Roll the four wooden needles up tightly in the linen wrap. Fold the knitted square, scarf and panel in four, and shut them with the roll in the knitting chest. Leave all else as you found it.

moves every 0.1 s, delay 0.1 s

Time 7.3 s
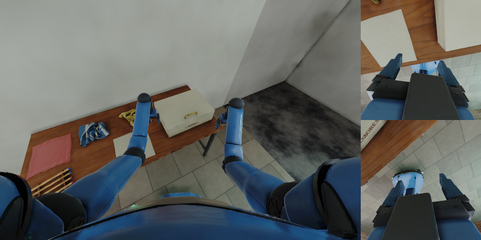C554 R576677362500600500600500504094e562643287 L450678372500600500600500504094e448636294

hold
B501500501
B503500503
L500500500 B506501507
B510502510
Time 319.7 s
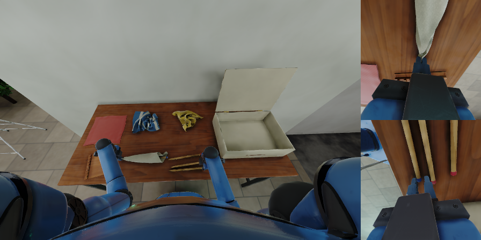C554 R540712307500600500492500600020e558653229 L393714319500600500501500400003e438653253

R482485505
R473487507
R465493509500501500500
R460498511
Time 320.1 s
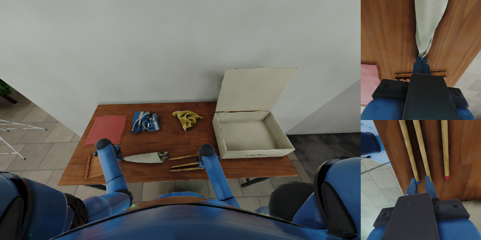C554 R533707309500600500492500600023e558654233 L393714319500600500501500400003e437653253

R458500512500501500500
R457500511
R457500511500501501500
R458500511500501501500
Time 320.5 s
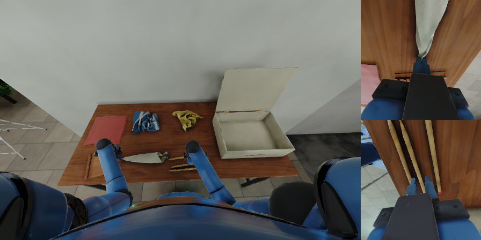C554 R512707314501600500494500600023e552654247 L393714319500600500501500400003e438653252

R457500511500501501500
R457500511500501501500
R458500511500501500500
R459500511500501500500
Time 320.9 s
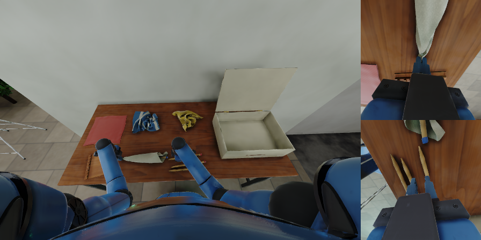C554 R494707319500600500495500600023e542652258 L393714319500600500501500400003e438653253

R461501510500501501500
R466502508500501501500
R475505505
R484508502
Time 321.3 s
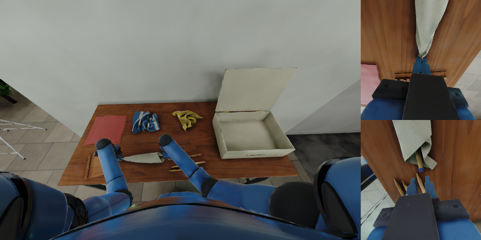C554 R478708323500600500497500600023e533649266 L393715319500600500501500400003e438653252

R493506500
hold
hold
hold
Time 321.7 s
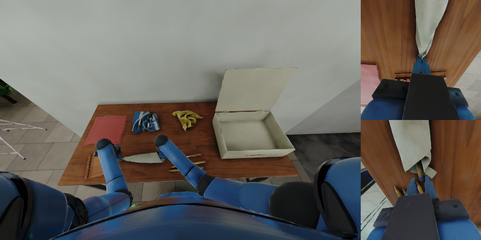C554 R475710323500600500497500600023e531648267 L393715319500600500501500400003e438653253

hold
hold
hold
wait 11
R500504500
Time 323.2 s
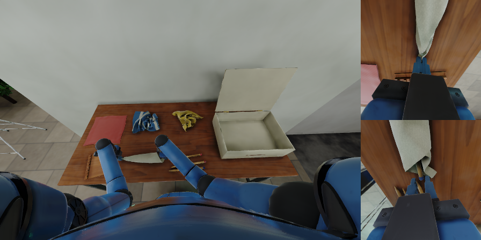C554 R475710323500600500497500600023e531649267 L393714319500600500501500400003e438653253

R500508500
R500510500500499500500
R500510500
R500509500500499500500
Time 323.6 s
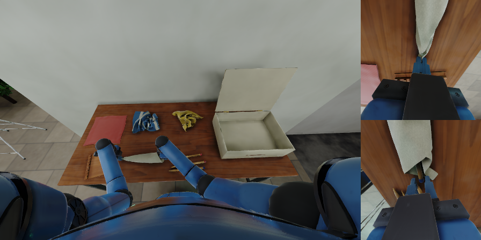C554 R475714323500600500496500600023e531648267 L393714319500600500501500400003e438653253

R499507500
R499505500
R500505500
hold
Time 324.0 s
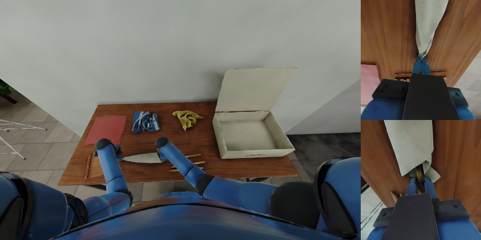C554 R474717323500600500495500600023e531648267 L393714319500600500501500400003e438653253

R500501500
R500500499500500500484
hold
hold
R500500500
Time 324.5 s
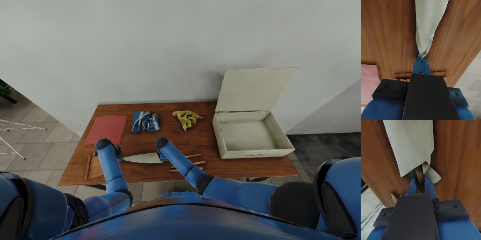C554 R474717323500600500495500600022e531648267 L393714319500600500501500400003e438653253

hold
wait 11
R501499500
R501498500
R501496500
